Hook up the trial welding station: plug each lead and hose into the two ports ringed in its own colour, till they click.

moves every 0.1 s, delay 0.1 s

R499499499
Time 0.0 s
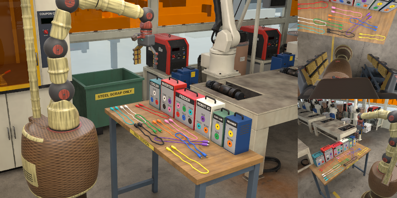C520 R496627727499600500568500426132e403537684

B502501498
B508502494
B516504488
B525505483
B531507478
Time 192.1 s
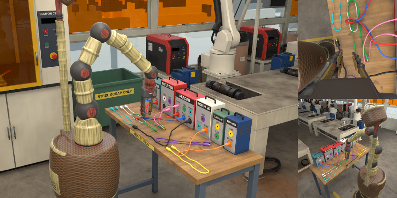C520 R495714774489598514588503547033e435579720

R477498498500485501500
R484498498500489501500
R490498498500493501500
hold
hold
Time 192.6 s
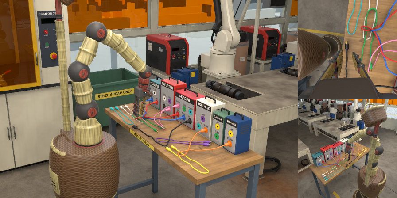C520 R484714774485598510574505567033e431579718

hold
R495521500501502500500
R491544501501503501500
R490553501501503501500
R493545501501503500500
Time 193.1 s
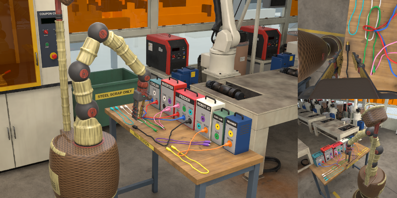C520 R482723774484598511575505566033e435581722

R493534500
R494525500
R496512500
hold
R499501499
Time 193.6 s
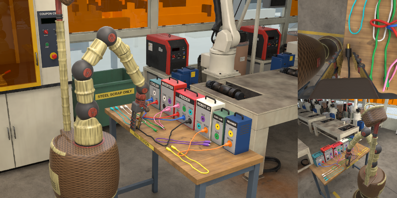C520 R479739775484598512577505564033e443586729

R499501499500500500467
hold
hold
hold
hold
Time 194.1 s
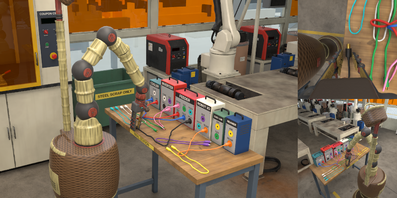C520 R479739775484598511577505564033e443586729

hold
hold
hold
hold
hold
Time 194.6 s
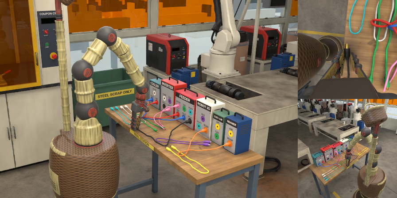C520 R479739775484598511577505564020e443586729

hold
hold
R501499500
R502489498
R504477496
